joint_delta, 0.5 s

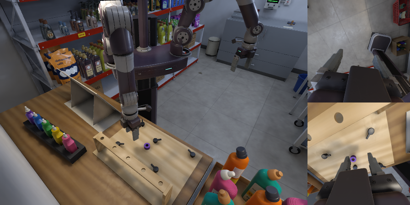R joints 4 28 47 100 -5 6 75, 355 -208 126, -1 -1 -100, -96 -28 1, 54. L joints 60 14 27 103 0 36 -60, 239 499 295, 0 0 -100, 0 -100 0, 94. Torso joints 904. Base. Camera 889 -308 762, -72 29 -64, 36 93 1

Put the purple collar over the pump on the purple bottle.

R376645499372585481199500 L501499500501501500498500 B500500500
